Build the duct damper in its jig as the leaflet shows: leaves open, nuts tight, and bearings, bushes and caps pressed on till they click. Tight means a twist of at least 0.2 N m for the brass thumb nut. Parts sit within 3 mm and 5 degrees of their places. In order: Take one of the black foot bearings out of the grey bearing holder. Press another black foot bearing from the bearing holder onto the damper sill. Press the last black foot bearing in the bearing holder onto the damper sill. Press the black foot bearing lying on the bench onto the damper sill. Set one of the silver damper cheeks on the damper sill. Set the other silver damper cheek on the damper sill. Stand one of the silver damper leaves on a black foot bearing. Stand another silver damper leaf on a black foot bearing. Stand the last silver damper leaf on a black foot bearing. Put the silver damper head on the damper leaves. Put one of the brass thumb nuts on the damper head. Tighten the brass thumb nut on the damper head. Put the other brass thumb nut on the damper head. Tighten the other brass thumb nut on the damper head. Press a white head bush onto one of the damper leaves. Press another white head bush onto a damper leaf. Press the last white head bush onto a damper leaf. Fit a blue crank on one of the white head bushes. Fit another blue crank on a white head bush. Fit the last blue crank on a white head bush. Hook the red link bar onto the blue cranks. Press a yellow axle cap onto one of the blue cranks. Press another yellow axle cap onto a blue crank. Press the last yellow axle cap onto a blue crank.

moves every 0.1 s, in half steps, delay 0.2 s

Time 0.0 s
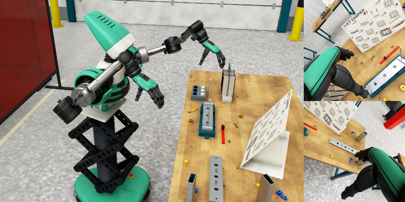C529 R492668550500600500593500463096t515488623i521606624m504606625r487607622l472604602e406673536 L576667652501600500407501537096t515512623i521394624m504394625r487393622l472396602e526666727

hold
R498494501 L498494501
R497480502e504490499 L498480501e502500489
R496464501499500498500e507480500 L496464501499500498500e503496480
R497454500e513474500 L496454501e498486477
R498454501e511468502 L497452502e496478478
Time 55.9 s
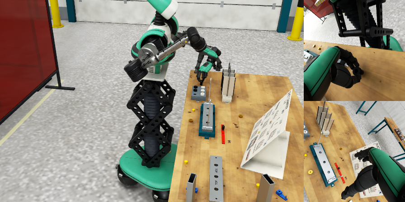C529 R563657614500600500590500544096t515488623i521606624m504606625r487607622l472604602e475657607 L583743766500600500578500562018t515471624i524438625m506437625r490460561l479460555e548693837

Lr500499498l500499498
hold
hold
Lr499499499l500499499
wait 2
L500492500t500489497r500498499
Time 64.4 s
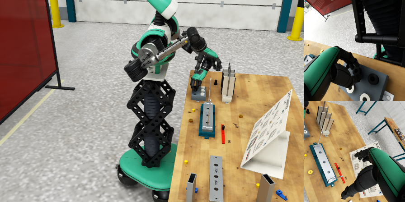C529 R563657614500600500590500544096t515488623i521606624m504606625r487607622l472604602e475657608 L568740726500600500575500566018t515471625i524439626m506438625r490458556l478458551e563698818

L501494502
hold
hold
L500500500
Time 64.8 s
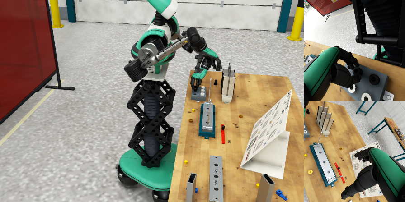C529 R563657614500600500590500544096t515488623i521606624m504606625r487607622l472604602e475657608 L568739727500600500575500566018t515471625i524439626m506437625r490458556l478458551e563698818

L500498500
L500492500
L500484500
L500482500
L500484500
L500490500
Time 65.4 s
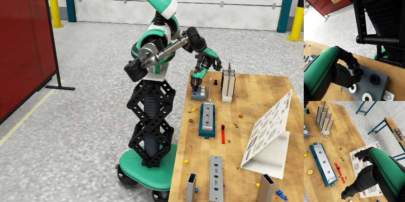C529 R563657614500600500590500544096t515488623i521606624m504606625r487607622l472604602e475657608 L568737727500600500575500566018t515471625i524439626m506438625r490458556l478458551e563697818

hold
L500498500
L500496500
hold
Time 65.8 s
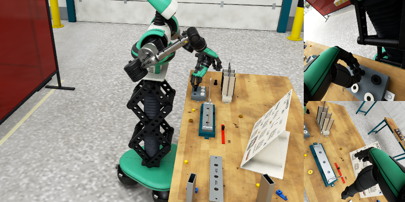C529 R563657614500600500590500544096t515488623i521606624m504606625r487607622l472604602e475657608 L568735727500600500575500566018t515471625i524439626m506438625r490458556l478458551e564697818

L500498500
L500498500
L498496501
hold
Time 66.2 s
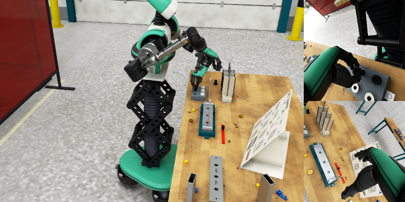C529 R563657614500600500590500544096t515488623i521606624m504606625r487607622l472604602e475657608 L568735727500600500575500566018t515471625i524439626m506438625r490458556l478458551e564697818

L500498500
hold
L500498500
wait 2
L500494500
L500488500t500487496r500499499
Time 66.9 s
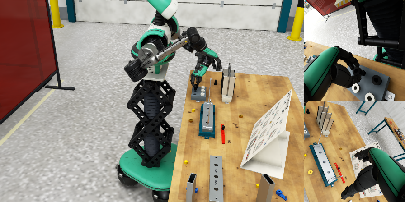C529 R563657614500600500590500544096t515488623i521606624m504606625r487607622l472604602e475657608 L568734727500600500575500566018t515471625i524439626m506438625r490458556l478458551e564696818

L500476500
L500464500
L500450500
L500442500
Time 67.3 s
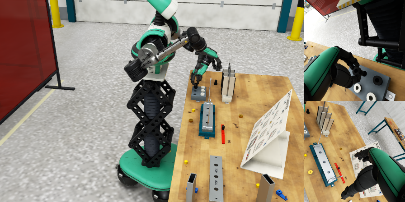C529 R563657614500600500590500544096t515488623i521606624m504606625r487607622l472604602e475657608 L568729727500600500575500566018t514471624i524439626m506437625r490457556l478458551e565695818

L500442500e520478497
L500450500
L501466502
L500478500
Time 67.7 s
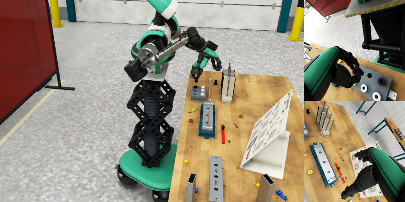C529 R563657614500600500590500544096t515488623i521606624m504606625r487607622l472604602e475657607 L568718727500600500575500566018t514471624i524439626m506437625r490457556l478458551e569691817

L500490500
hold
hold
hold
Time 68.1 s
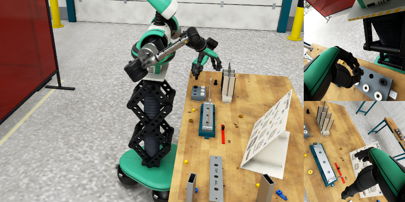C529 R563657614500600500590500544096t515488623i521606624m504606625r487607622l472604602e475657607 L568715727500600500575500566018t514471624i524439626m506437625r490457556l478458551e570690817

B500496500
B500489500
B500481499
B500474499
B501467499
Lt502488497 B501461498
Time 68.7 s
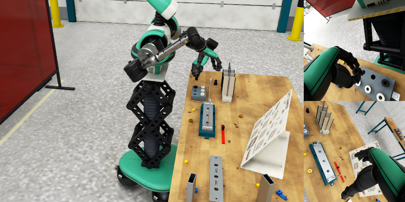C529 R562657610500600500590500544096t515488623i521606624m504606625r487607622l472604602e474657600 L567715722500600500575500566018t514471624i524439626m506437625r490457556l478458551e569690809

B500456498
B500452498
B501449498
B501447498
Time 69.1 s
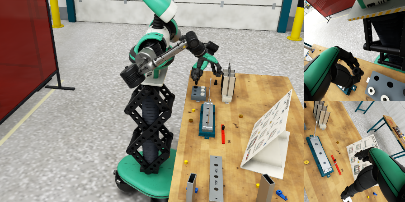C529 R560657592500600500590500544096t515488623i521606624m504606625r487607622l472604602e470657582 L565715704500600500576500565018t515471624i524438626m506437625r490457556l478458551e566690791

B500447498
B500448498
B501451498
B501454498
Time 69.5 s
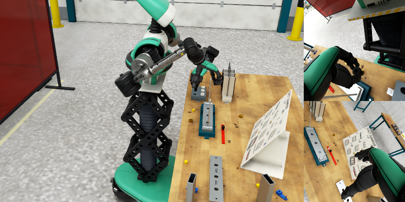C529 R555658568500600500590500543096t515488623i521606624m504606625r487607622l472604602e466657560 L562715680500600500576500565018t515471624i524438626m506437625r490457556l478458551e564690768

B500458499
B500463499
B500470499
B500478499
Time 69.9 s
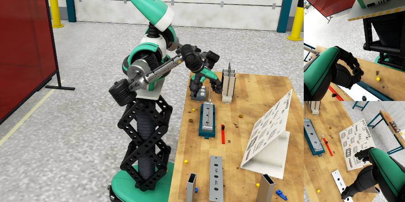C529 R552658549500600500590500543096t515488623i521606624m504606625r487607622l472604602e463657542 L559715661500600500576500565018t515471624i524438626m506437625r490457556l478458551e561690750

B500485499
hold
hold
hold
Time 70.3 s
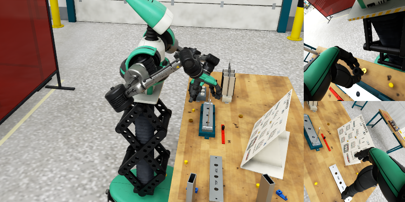C529 R550658540500600500590500543096t515488623i521606624m504606625r487607622l472604602e461657536 L557715652500600500577500564018t515471624i524438626m506437625r490457556l478458551e560690743

hold
hold
hold
hold
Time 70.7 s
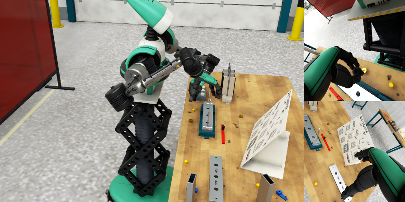C529 R550657541500600500590500543096t515488623i521606624m504606625r487607622l472604602e461657536 L557715653500600500577500564018t515471624i524438626m506437625r490457556l478458551e560690743

hold
hold
L506502505500502500500
L516506508500506500500
